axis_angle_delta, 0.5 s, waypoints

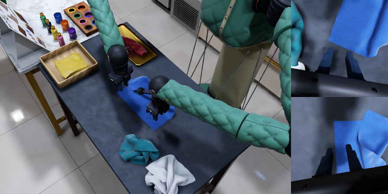R 676 -20 94, -4 0 -100, -94 -34 4, 29. L 619 201 93, -1 -1 -100, -94 -34 2, 29. Base. Camera 992 712 1104, -30 -50 -81, -86 51 0

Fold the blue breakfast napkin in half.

right position: 0.6 -3.6 -2.5; rotation: -0.04 -0.01 -1.00 13.3
left position: 2.2 -0.2 -2.2; rotation: 0.02 0.09 -1.00 13.6
base: 0.0 0.0 0.0
